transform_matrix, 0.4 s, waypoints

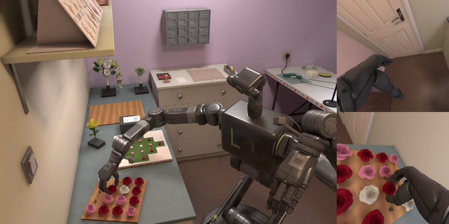R 626 -390 46, -1 -1 -100, 100 6 -1, 38, tips 15 17 125, 24 71 126, 6 70 125, -10 40 66, -21 39 59. L 454 330 420, 0 0 -100, -100 0 0, 96, tips 15 12 123, 21 -106 124, 4 -106 125, -13 -107 122, -28 -104 102. Base. Camera 1027 518 973, -58 -66 -48, -75 67 -3
right matrix: -0.059 0.998 -0.014 0.626 0.998 0.059 -0.005 -0.390 -0.005 -0.014 -1.000 0.046; gripper: 0.038; thumb: 0.015 0.017 0.125; index: 0.024 0.071 0.126; middle: 0.006 0.070 0.125; ring: -0.010 0.040 0.066; little: -0.021 0.039 0.059
left matrix: 0.001 -1.000 0.000 0.454 -1.000 -0.001 0.001 0.330 -0.001 0.000 -1.000 0.420; gripper: 0.096; thumb: 0.015 0.012 0.123; index: 0.021 -0.106 0.124; middle: 0.004 -0.106 0.125; ring: -0.013 -0.107 0.122; little: -0.028 -0.104 0.102
base: 0.000 0.000 0.000

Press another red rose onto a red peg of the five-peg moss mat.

right matrix: -0.059 0.998 -0.014 0.624 0.998 0.059 -0.006 -0.390 -0.005 -0.015 -1.000 0.045; gripper: 0.020; thumb: 0.015 0.028 0.123; index: 0.024 0.065 0.125; middle: 0.006 0.065 0.123; ring: -0.010 0.040 0.063; little: -0.020 0.039 0.056
left matrix: 0.001 -1.000 0.001 0.454 -1.000 -0.001 0.001 0.330 -0.001 -0.001 -1.000 0.420
